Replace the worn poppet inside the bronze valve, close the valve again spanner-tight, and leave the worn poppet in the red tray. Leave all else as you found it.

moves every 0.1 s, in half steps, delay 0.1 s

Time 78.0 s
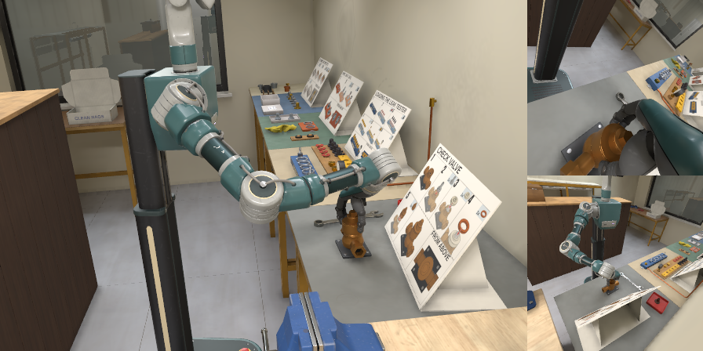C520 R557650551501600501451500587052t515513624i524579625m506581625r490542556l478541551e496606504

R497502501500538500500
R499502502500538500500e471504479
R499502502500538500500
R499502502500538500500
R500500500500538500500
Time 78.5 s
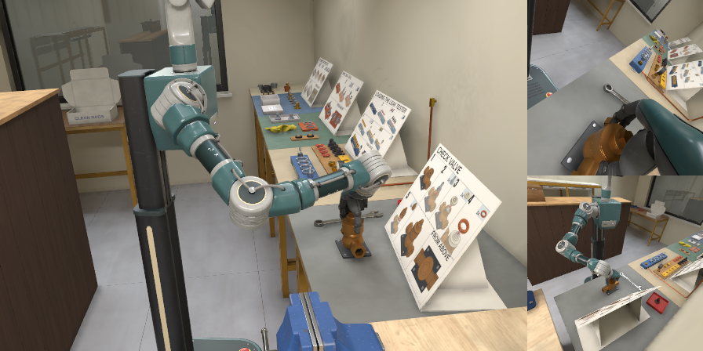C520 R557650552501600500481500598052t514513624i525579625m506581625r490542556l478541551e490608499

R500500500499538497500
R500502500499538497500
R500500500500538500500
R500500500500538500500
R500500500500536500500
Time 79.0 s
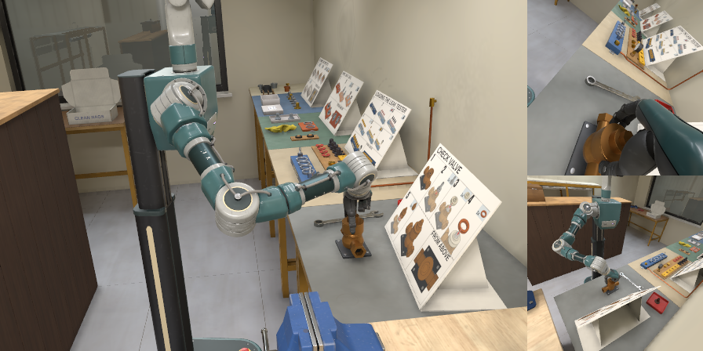C520 R557650552501600500516500599052t514513624i525579625m506581625r490542556l478541551e482609495

R500500500500524500500
hold
hold
R500504500t502521497i498489499m500490498
R499504502t501507500i499496500m500496500
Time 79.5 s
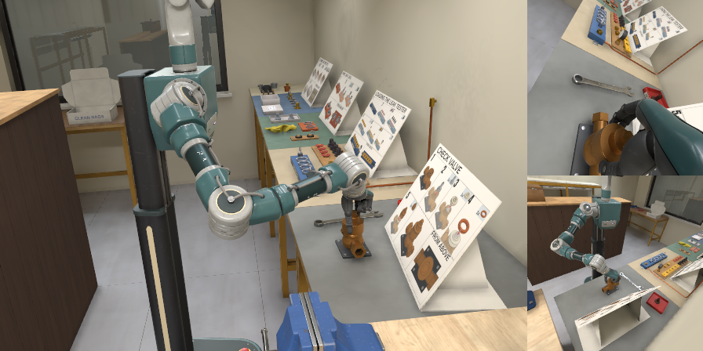C520 R557650552501600500532500595052t515513624i525579625m506581625r490542556l478541551e479610494

R501504504t500499500i500501500m500501500
R502506511i500501500m500501500
R502508518t499499500i500502500m500502500
R502506524501502503500t499500500i500503500m500503500
R494502530t500499500i500506500m500506500r500499501l500499501
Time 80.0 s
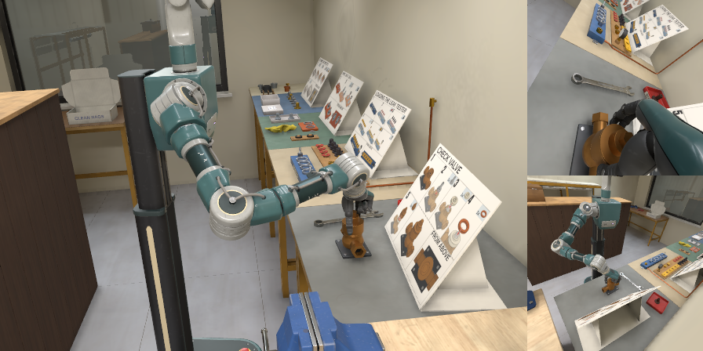C520 R558651553501600499533500595060t515506624i525580625m506582626r490542556l478541551e480611495

R484502537i500506500r500497503l500499504
R484502545t502507501i499505500r500498506l500499503
R492502552t502511501i499502500l501498504
R504502555t499515501r500500505l501498503
R524500545t495518501l501499503
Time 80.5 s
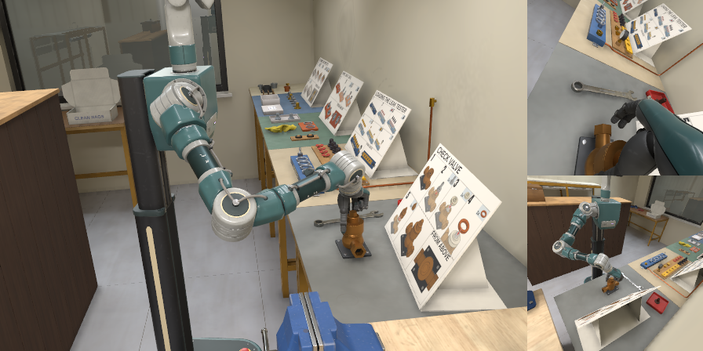C520 R555652561499600499534501594078t520495624i524587625m506587625r490540561l478540555e481613497

R542500526t491517500r500500502
R547502504t489513500r500500502l500500502
R545504482t486504499r500500502
R535504468t484497499r500500502l500500502
R519506458t485489500
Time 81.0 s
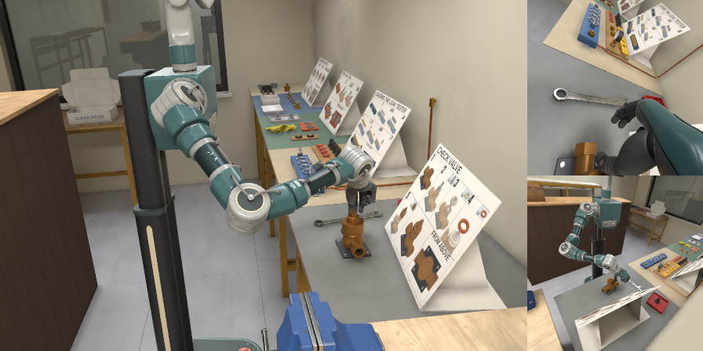C520 R564651568500600499534501594050t522522624i524587625m506588625r490540565l478539559e489613504

R503506452t490484500
R482504455t497481501
R469502468t503483500
R459500483t507486500
R456500499t511491500
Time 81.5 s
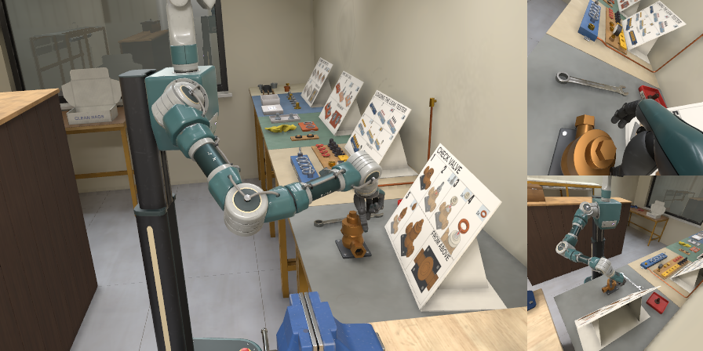C520 R565651556500600500533500594065t502508623i524587625m506588625r490540566l478539560e486612499

R458500515t512497501
R464500528500500500500t512501501
R477498540t511505501
R491500548t508509501
R510500548t503511501
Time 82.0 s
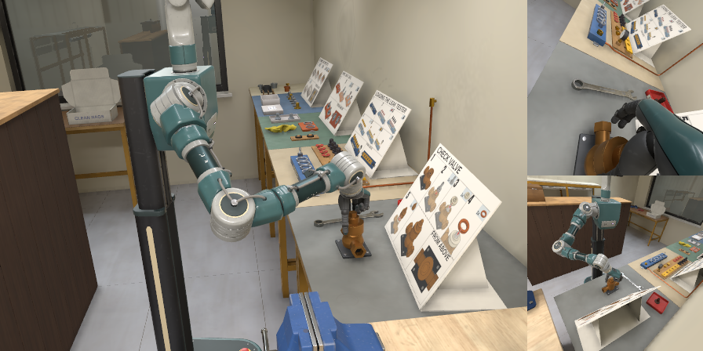C520 R556652559500600499533501594077t517495623i524587625m506588625r490540566l478539560e480612496

R525498541t497512501
R538498524t494511501
R545498506t491510501
R546500485t487504500
R537504469t485497500
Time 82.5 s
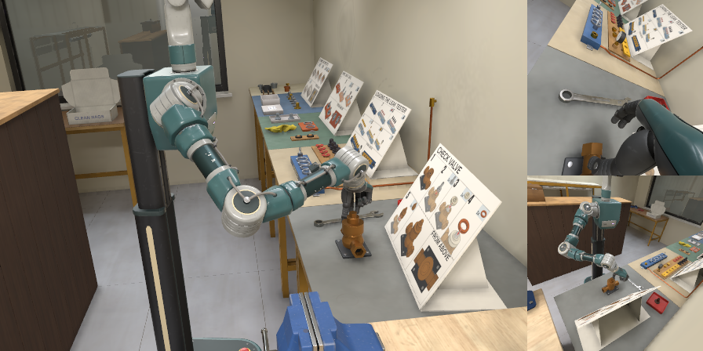C520 R561651568500600500534500594060t531513624i524587625m506588625r490540566l478539560e487614503

R523506455t483490500
R505506446t482483500
R484506450t489479500e479488471
R467504462t497478500e469492468
R458500481t504484500
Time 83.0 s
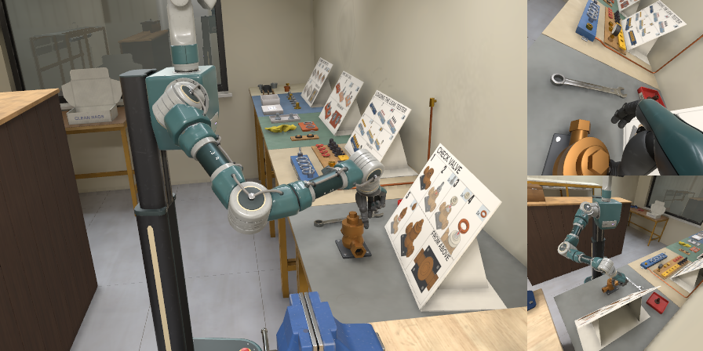C520 R567652558500600499533501594059t504513623i524587625m506588625r490540566l478539560e488611501

R456498499t507491500
R461498513t508497500
R467500526t508501501
R480500537t508505501
R491498548t507508501
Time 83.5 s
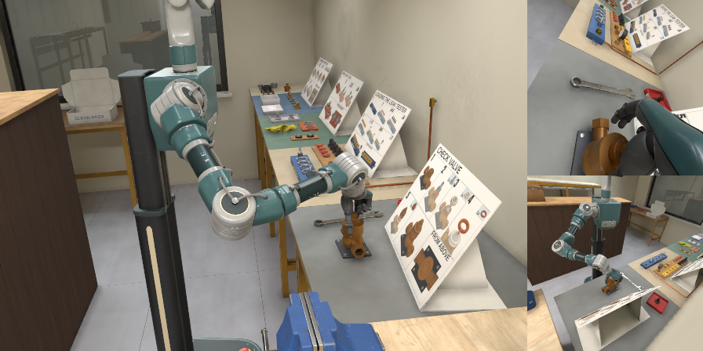C520 R557652557501600499533500594078t510495623i524587625m506588625r490540566l478539560e480611495

R510498548t503512501
R527500542t497513500
R540500525t493513500
R547498506t488511500
R546500485t485506500
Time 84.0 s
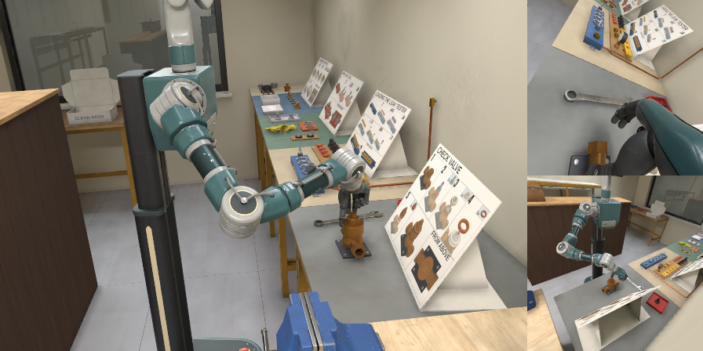C520 R559652568500600500534500594066t528506623i524587625m506588625r490540566l478539560e486614501

R538502471t484498500
R520502473t486491500
Rt490486500
Rt495484500
Rt500483500
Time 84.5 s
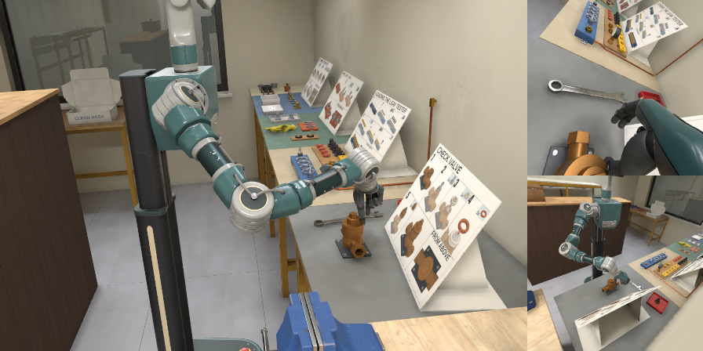C520 R567651564500600500533500594055t508518623i524587625m506588625r490540566l478539560e490612503

Rt504483501
Rt508484501
Rt511485500
Rt514487500
R493502495t516488500
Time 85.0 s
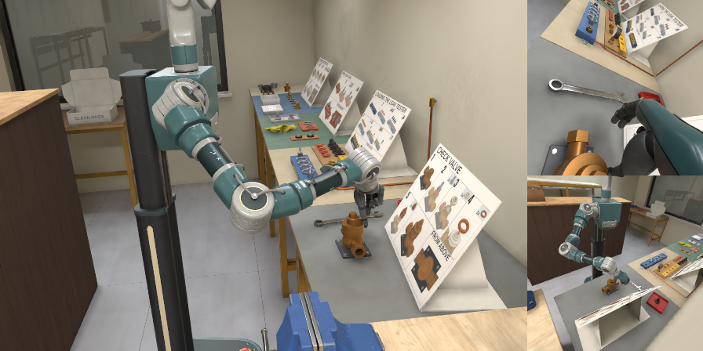C520 R568651564501600500532500595065t503508624i524587625m506588625r490540566l478539560e490612503

R494502483t518487500
R491502467t520488499
R481502459t521488499
R468502465t522490499
R457498482t520497499
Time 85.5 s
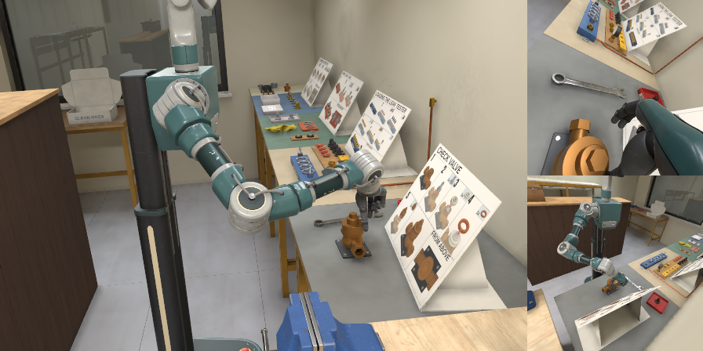C520 R567652558501600500532500595074t509499623i524587625m506588625r490540566l478539560e488611501

R456498499t513504500
R461500513t508507500
R467502520t500509500
R483500500t496508501
R499500474t489506501
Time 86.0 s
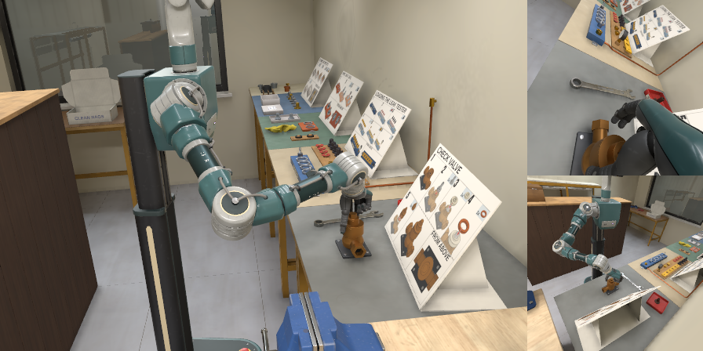C520 R557652558501600500533500594072t529500623i524587625m506588625r490540566l478539560e480612496

R506500466
R504500476t490502501
hold
R498498499
Rt499500500
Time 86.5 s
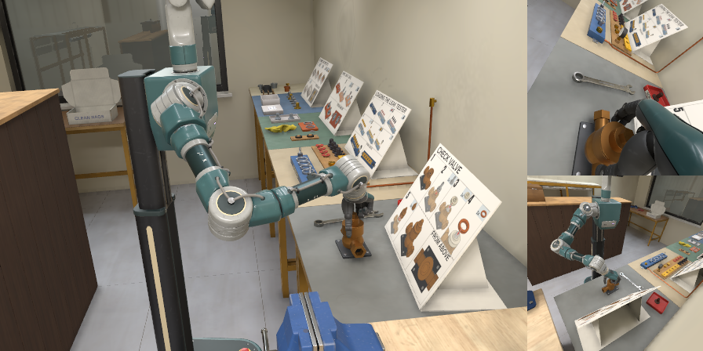C520 R557652552500600500533500594066t516506624i524587625m506588625r490540566l478539560e479611494

hold
Ri500499500m500498500
Rt500504500i500495500m500495500
hold
Rt500504500i500495500m500495500
Rt500504500i500495500m500500499
Rt500504500i500501500m500501500
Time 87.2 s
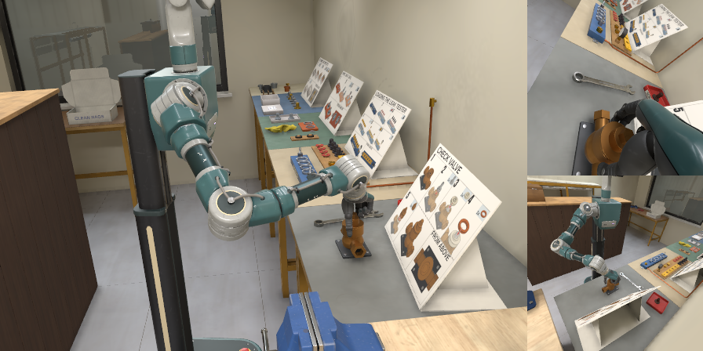C520 R557652552500600500533500594059t515510625i524583625m506584626r490540566l478539560e479610494

Rt500504500i500501500m500501500
Rt500502500i500498500m500498500
Rt501510499i499491499m500493499r500501498l501501498
Rt501520497i499486499m500488498r500500497
Rt502525495i499485498m500487497l501500497
Rr500500497l500500497
Rt502526495i498484498m500486497r500500497
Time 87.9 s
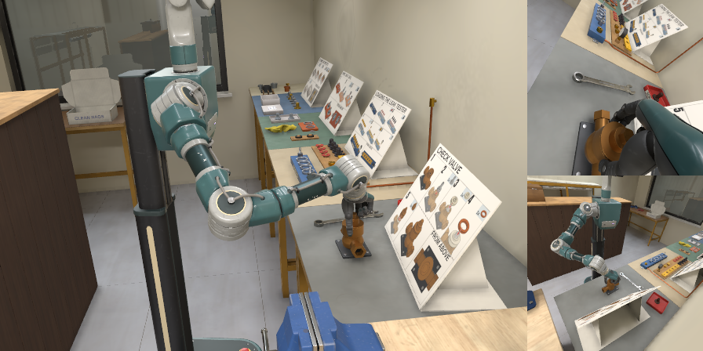C520 R557652552500600500533500594053t515514624i524581625m506582625r490540563l479539557e479610494

Rr500500497l501500498
Rr500500497l501501498
R499498502500502500500
R499498502500522500500r500501497l500500498
R499498502500548500500l500500498
R499498502500562500500
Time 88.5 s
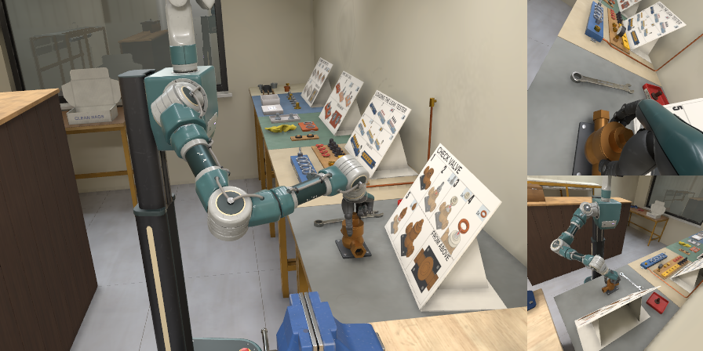C520 R557652552500600500539500592053t515514624i524581625m507582625r490540559l479540554e477611493

R499498502498564499500
R499498502498564499500i498485498r499501499l500501499
R500500500501564498500
R502498501501552498500
R502498501500536500500t506526495r500502499l500501499
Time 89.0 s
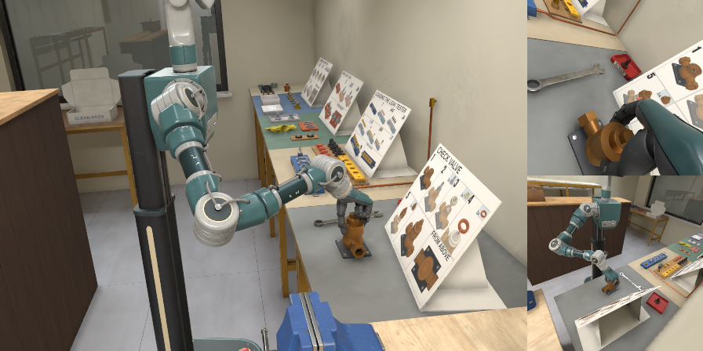C520 R557652552500600500583500556053t513514624i525580625m507582625r490541557l479541552e470614492

R500500500500486500500
Rt510527495i497487498m498486497
hold
hold
hold
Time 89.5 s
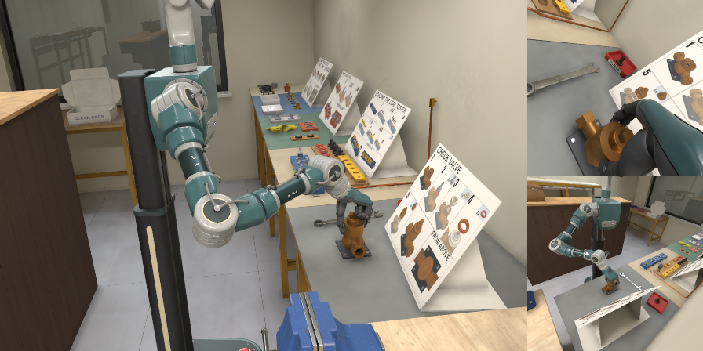C520 R558652552500600500584500554053t515513625i525580625m506582625r490543556l478542551e470614492

Rt502515498i499492499m500493499
Rt500501500i500499500m500499500
R497498501t500499500i500501500m500501500
Rt500498500i500501500m500501500
Rt501498500i500502500m500502500
Rt501498500i500502500m500502500
Rt500493500i499508500m500508500r500499502l500499501
Rt500492500i499508500r500498506l501498505
Rt500494500i499506500m500504500r500499504l500498504
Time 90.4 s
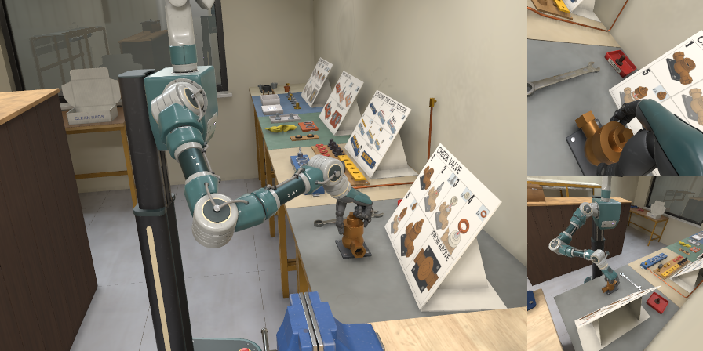C520 R557652552500600500584500554066t515507625i525587626m507588625r490543557l478541551e470614492

Ri499501500r500497504l501498504
Rr500498504l500499504
hold
R499494504
R499484504t500501500r500500502l501500502
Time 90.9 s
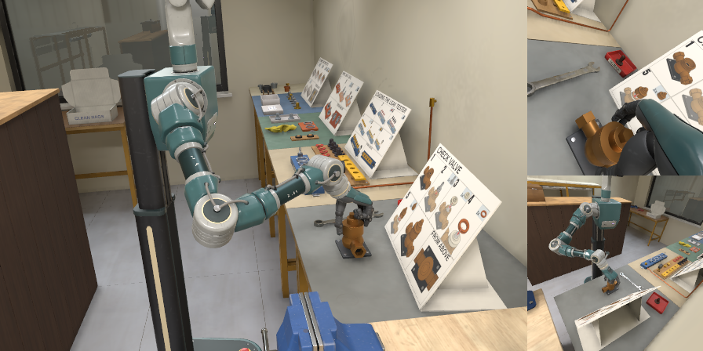C520 R557652552500600500584500554073t515503625i524590626m507591625r490539564l478539558e470614492

R499468502
R499452502r500501501
R500448500500494500500r500501501
R503458499500486500500
R506470496500482500500
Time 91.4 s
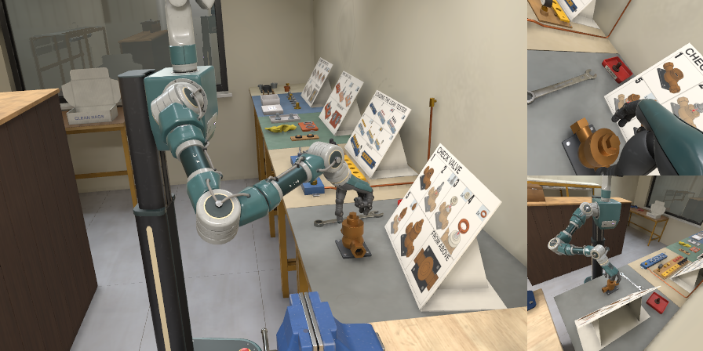C520 R558642552500600500583500557072t515503625i524590626m507590625r490540566l479539560e472611491

R506482496500480500500
R505488498500480500500
R505488498500480500500
R505488498500480500500
R505488498500478500500
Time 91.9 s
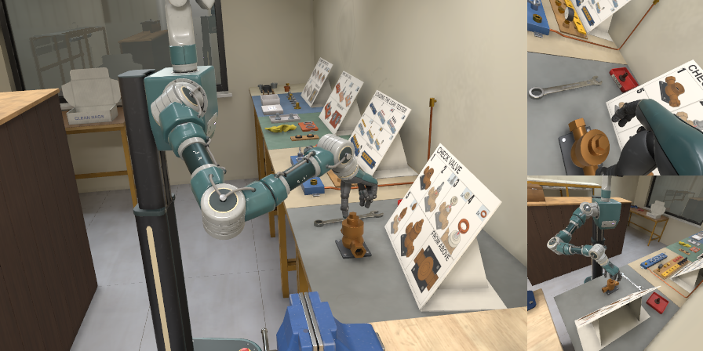C520 R560637550500600500571500571072t515503625i524590626m507590625r490540566l479539560e476607490

R507488498500478500500
R507488498500480500500
R505490498498482499500
R503492499498486499500
R500494500500492500500
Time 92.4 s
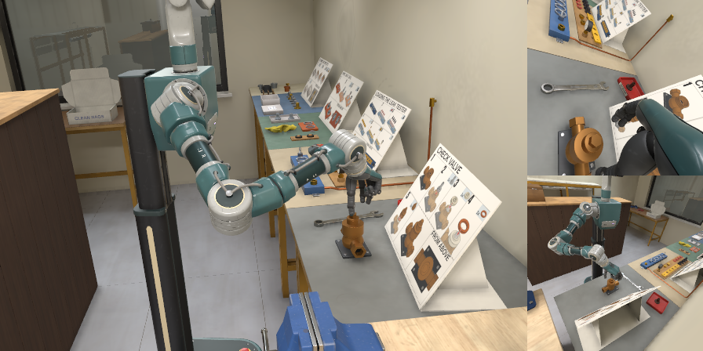C520 R562635549500600500556500583072t515503625i524590626m507590625r490540566l479539560e480606491

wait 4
R499498504
hold
R499500504
hold
hold
hold
Ri500501500
Rt500497500i498504500m499490498
Rt499491500i495510500m498469484
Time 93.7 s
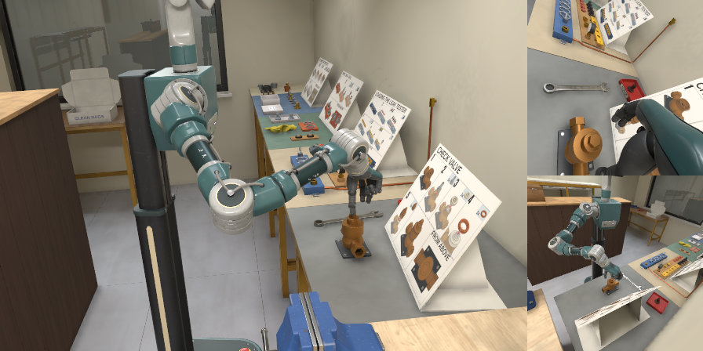C520 R562635549500600500554500584072t515503625i524590626m507590625r490540566l479539560e481605491

Rt500487499i493513499m499456461
Rt500488498i494511498m501466455
Rm501484469
hold
Ri499500500m500499494
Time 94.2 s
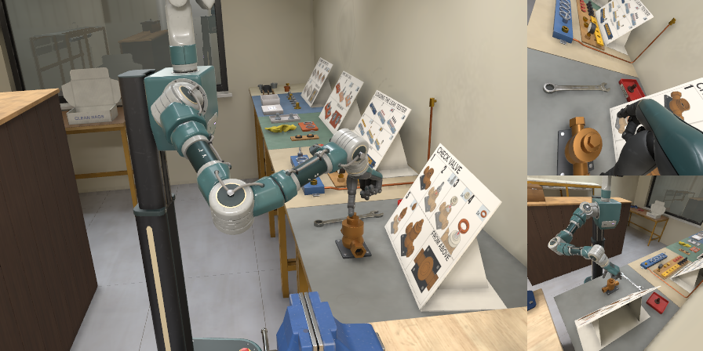C520 R562635549500600500554500584071t515489623i516606624m506544580r490540566l479539560e481605491

hold
hold
R499502519501492498500t500510502i500496501
R500508536501484498500t500515502i500491502
R501514551500476500500t500516498i500489502
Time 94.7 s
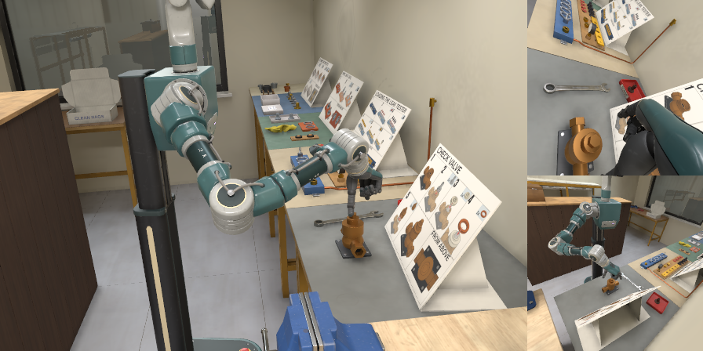C520 R562635550500600500552500585070t515490623i515605624m506543574r490540566l479539560e481606492

R499518561502472501500t500513493i500487498
R500520570503468499500t500511486i500489494
R499522574503466499500t501510485i500490488
R500522577503466499500t501510489i501489484
R499522578502466501500t501513494i501489488
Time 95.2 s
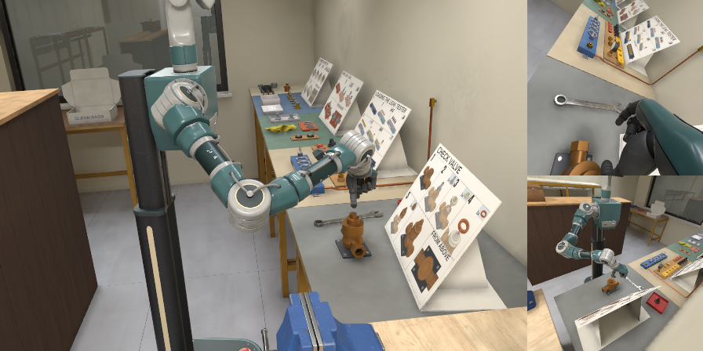C520 R562640567500600502528498596037t516513612i515585620m506543574r490540566l479539560e490610501

R499522578502464501500i501490494
R500522577503464499500t501504499i501491498
R500522577503466499500i501495500
R500526577501466498500t500498500i500497500
R500538570501468498500t500499500i500499500
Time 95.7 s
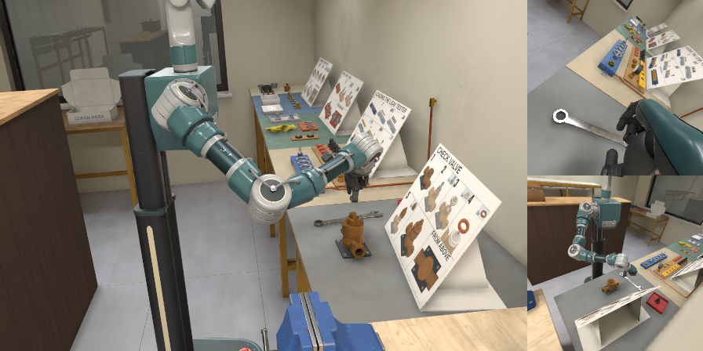C520 R563646588499600504495496600018t517524606i517570607m506543574r490540566l479539560e501613517

R498552559503474499500
R500556536503484499500t500503499i501495498m500500499r500500499l500500499
R498554516t500502500i500499500m501500500r499500500l500501500
R498540506500498500500t500503499i500497499l500500499
R497526501t500500501i499502501m500500501r500500501l500500501
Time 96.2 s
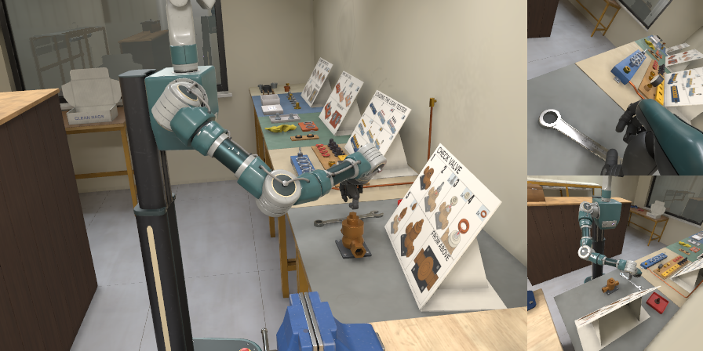C520 R563659600499600505475495597015t517525606i518566607m506543574r490540566l479539559e506615530

R497512501
Ri500502501
R499498502i500501500
R499498502
hold
hold
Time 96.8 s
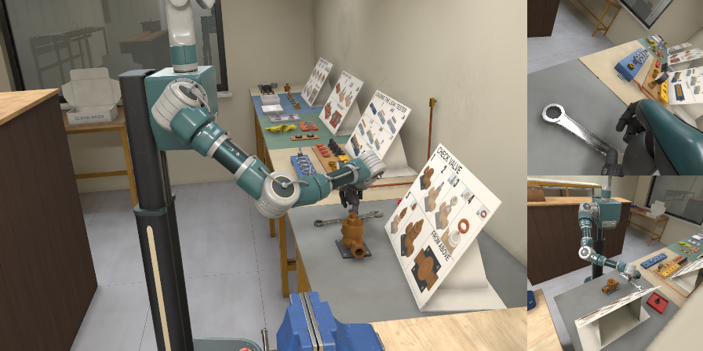C520 R563663600499600505475494597016t517525607i517569608m506543574r490540566l479539560e505616531

R500512500
R500524500
R500534500498502499500
R500534500
R500526500
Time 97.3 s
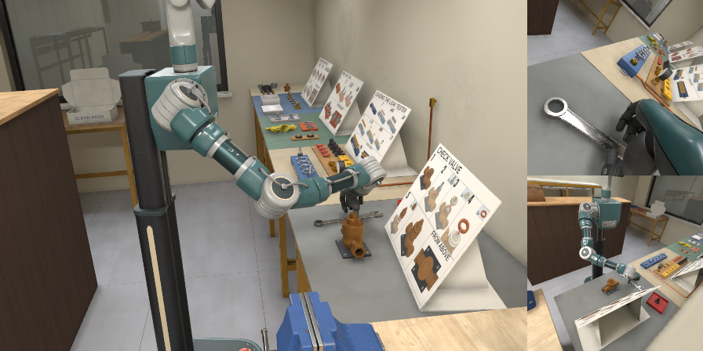C520 R564668600499600505475495597016t517525607i517569608m506543574r490540566l479539560e505617532

R499514502
hold
hold
R497502501
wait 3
Rt501505500i501495500
hold
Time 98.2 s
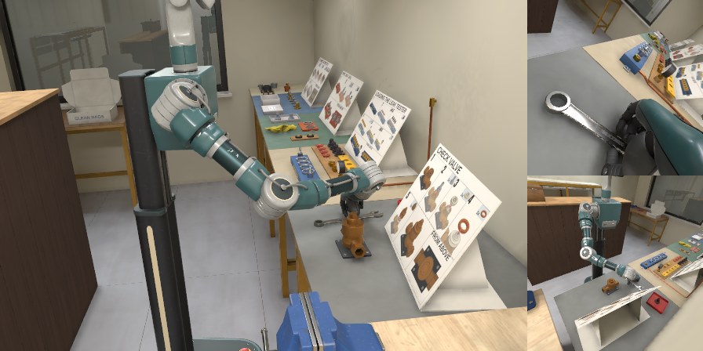C520 R564671600499600505475495597016t517525606i517569608m506543574r490540566l479539560e504618533

hold
R497502503i500495500
Rt500497500i500495500
Ri500495500
Rt500499500i500499499r500500499l500500499
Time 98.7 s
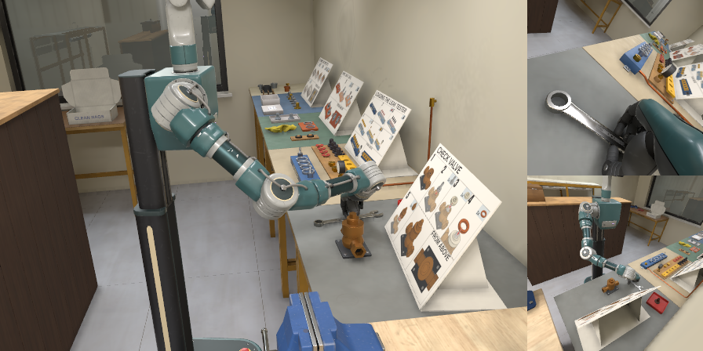C520 R564671600499600505475495597009t517528606i518561608m506543574r490540566l479539560e504618533

R498502499t500504500i500499499m500500498r500500497l500500498
R498504499m500500497l501500497
Rt500504500i500497499m500500497r500500497
Rt501503500i501496499m500500497r500500497l501501497
Rm500500497r500500497
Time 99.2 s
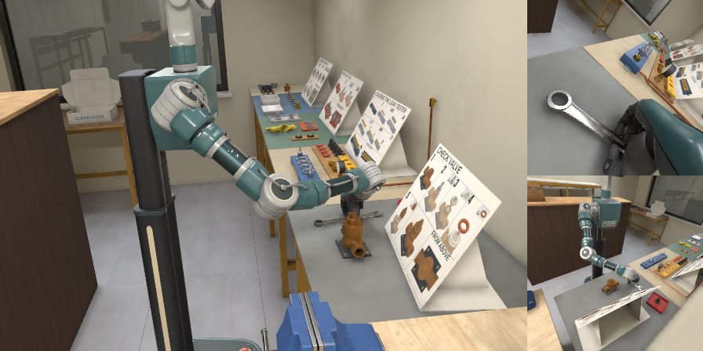C520 R564671599499600505475495597007t517531606i518561608m506543572r490540563l479539557e504618533

Rm500500497r500500497l500500498
Rm500500497r500500497l500500498
hold
R497502503m500500497r500501498l500501498
hold
hold
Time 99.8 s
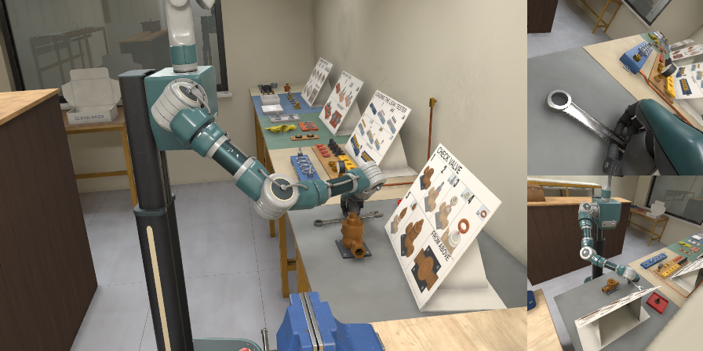C520 R564671599499600505475495597006t518531606i518561608m506543567r490540559l479540554e505618533

R497498503m500501499r499501499l500501499
R497490503
R497472503
R499454502
R499434502t499503498i500494497r500501500
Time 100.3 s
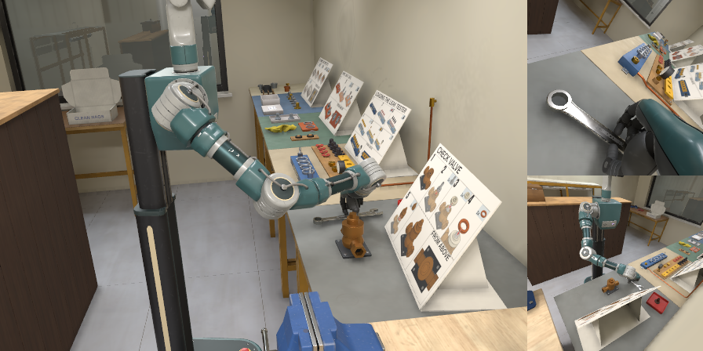C520 R564668600499600505475495597007t518531607i518561608m506544565r490542557l478541552e505618532

R497420501
R496412501500504500500
R492414497500508500500
R486426491499516502500
R479442486497524501500
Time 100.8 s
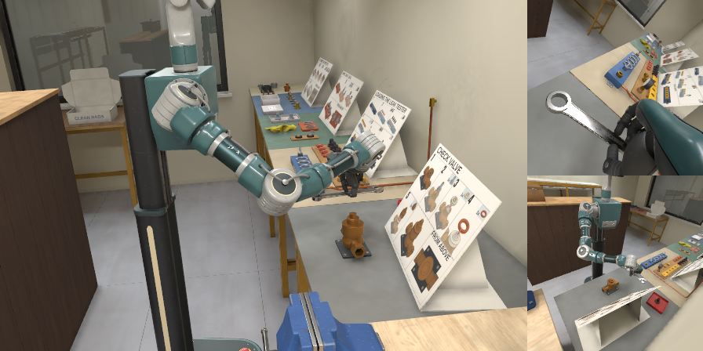C520 R563647599499600505480495598007t518531607i518561608m506544565r490542558l478541552e507613527

R476466485497530501500
R476486485497530501500
R476496485497530503500
R476498485497530503500
R476498485497530501500
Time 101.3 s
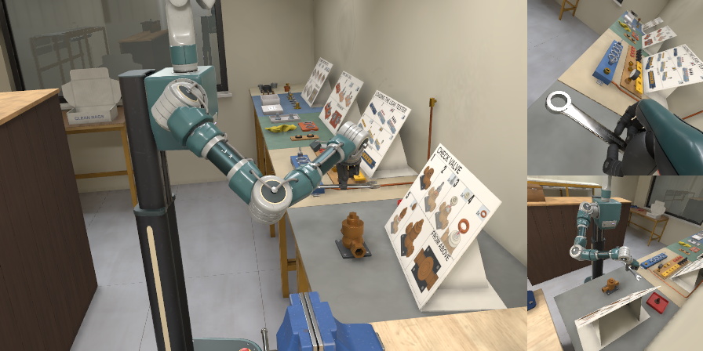C520 R557640594499600502507498600007t518531607i518561608m506544565r490542558l478541552e501614518

R476498485497528501500
R476498485497528501500
R478498485497530501500
R476500485497530501500
R476498485496530501500
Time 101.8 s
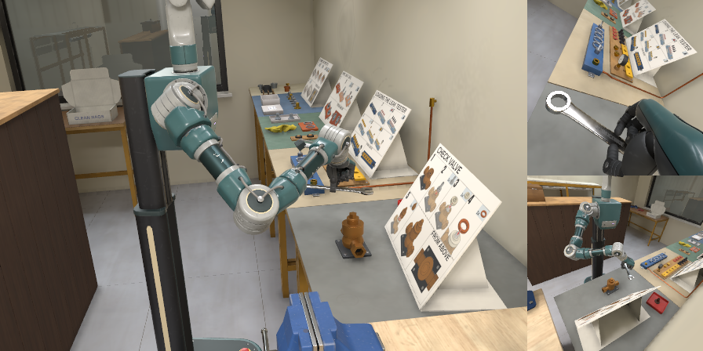C520 R551640589498600501535500594007t518531607i518561608m506544565r490542558l478541552e492616510

R476498485496530501500e477500477
R476498485497530501500
R476500485497528501500
R476498485496528501500
R476500485495530502500
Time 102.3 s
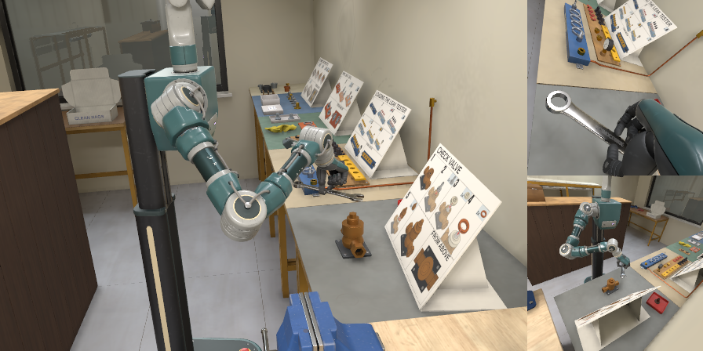C520 R545640584497600498559503580007t518531607i518561608m506544565r490542558l478541552e485618505

R476500485497530503500
R476498485497530501500
R478498485496528501500
R481502489496524501500
R484506492497518501500
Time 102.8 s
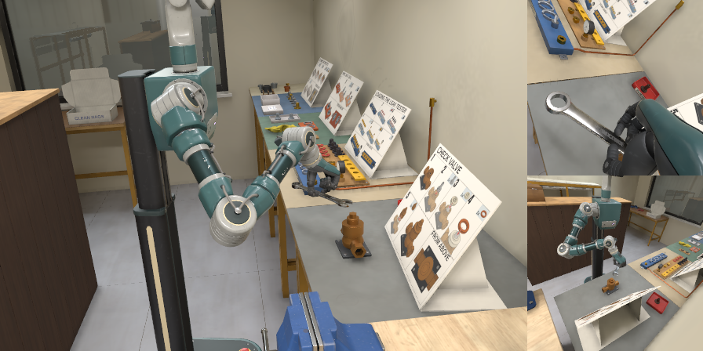C520 R539640579495600497579506561007t518531607i518561608m506544565r490542558l478541552e479619502

R491512497499510502500
R496514499498504499500
hold
R497502503500500500500
hold
